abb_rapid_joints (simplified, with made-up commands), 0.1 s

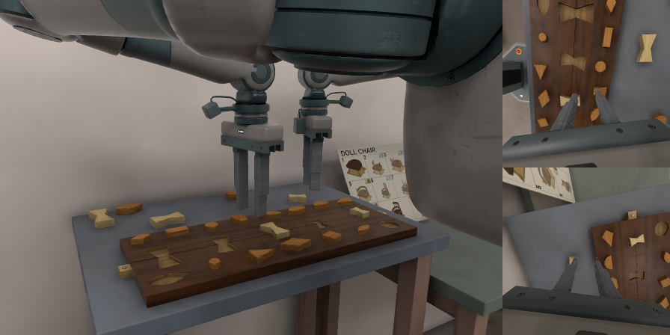R joints 90 29 -99 98 90 -81 -3, 609 -119 61, -1 0 -100, -95 30 1, 41. L joints 97 29 -108 117 89 -74 13, 508 95 64, 0 -1 -100, 96 27 0, 43. Torso joints 630. Base. Camera -144 419 318, 87 -43 -23, -44 -90 0
T_ROB_R: MoveAbsJ [90.5,29.0,-99.5,98.4,89.5,-80.8,-3.0], v10, fine, tool0;
T_ROB_R: g_MoveTo 41.2;
T_ROB_L: MoveAbsJ [97.4,28.8,-108.4,117.5,88.9,-73.5,13.3], v10, fine, tool0;
T_ROB_L: g_MoveTo 42.6;
Set_torso [630.1];
Set_base [0.0,0.0,0.0];

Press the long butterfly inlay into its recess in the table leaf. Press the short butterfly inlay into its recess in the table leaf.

T_ROB_R: MoveAbsJ [89.1,25.5,-98.9,89.5,89.4,-80.4,-0.1], v400, fine, tool0;
T_ROB_L: MoveAbsJ [97.3,33.9,-108.6,109.7,91.0,-74.0,-2.3], v400, fine, tool0;
